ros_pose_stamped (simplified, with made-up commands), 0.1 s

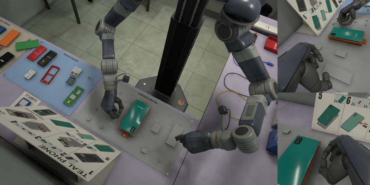R 497 -51 29, 0 53 -85, 100 0 0, 0, tips 17 39 106, 20 51 108, 7 44 68, -10 42 60, -22 41 54. L 460 253 117, -29 -29 -91, -71 71 0, 17, tips 17 -24 106, 17 -69 108, 6 -43 74, -10 -41 66, -21 -39 59. Base. Camera 774 166 880, -44 -21 -87, -50 86 5
right_pose: {position: {x: 0.4971, y: -0.0508, z: 0.0293}, orientation: {x: -0.681, y: -0.679, z: -0.196, w: 0.194}}
right_gripper: {position: 0.0000}
right_thumb: {thumb_x: 0.0173, thumb_y: 0.0392, thumb_z: 0.1059}
right_index: {index_x: 0.0197, index_y: 0.0510, index_z: 0.1076}
right_middle: {middle_x: 0.0065, middle_y: 0.0439, middle_z: 0.0678}
right_ring: {ring_x: -0.0100, ring_y: 0.0417, ring_z: 0.0603}
right_little: {little_x: -0.0218, little_y: 0.0405, little_z: 0.0543}
left_pose: {position: {x: 0.4604, y: 0.2525, z: 0.1168}, orientation: {x: 0.373, y: -0.904, z: 0.081, w: 0.193}}
left_gripper: {position: 0.0170}
left_thumb: {thumb_x: 0.0172, thumb_y: -0.0243, thumb_z: 0.1064}
left_index: {index_x: 0.0172, index_y: -0.0693, index_z: 0.1080}
left_middle: {middle_x: 0.0059, middle_y: -0.0433, middle_z: 0.0738}
left_ring: {ring_x: -0.0096, ring_y: -0.0405, ring_z: 0.0663}
left_little: {little_x: -0.0214, little_y: -0.0389, little_z: 0.0593}
base: {forward: 0.0000, left: 0.0000, turn_left: 0.000}

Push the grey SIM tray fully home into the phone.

right_pose: {position: {x: 0.4972, y: -0.0463, z: 0.0282}, orientation: {x: -0.681, y: -0.679, z: -0.196, w: 0.194}}
right_gripper: {position: 0.0001}
right_thumb: {thumb_x: 0.0178, thumb_y: 0.0407, thumb_z: 0.1050}
right_index: {index_x: 0.0198, index_y: 0.0494, index_z: 0.1067}
right_middle: {middle_x: 0.0065, middle_y: 0.0440, middle_z: 0.0680}
right_ring: {ring_x: -0.0100, ring_y: 0.0417, ring_z: 0.0597}
right_little: {little_x: -0.0215, little_y: 0.0405, little_z: 0.0543}
left_pose: {position: {x: 0.4603, y: 0.2523, z: 0.1169}, orientation: {x: 0.373, y: -0.904, z: 0.081, w: 0.193}}
left_gripper: {position: 0.0173}
left_thumb: {thumb_x: 0.0172, thumb_y: -0.0244, thumb_z: 0.1064}
left_middle: {middle_x: 0.0060, middle_y: -0.0435, middle_z: 0.0735}
left_ring: {ring_x: -0.0096, ring_y: -0.0406, ring_z: 0.0664}
left_little: {little_x: -0.0213, little_y: -0.0390, little_z: 0.0593}
base: {forward: 0.0001, left: 0.0000, turn_left: 0.000}
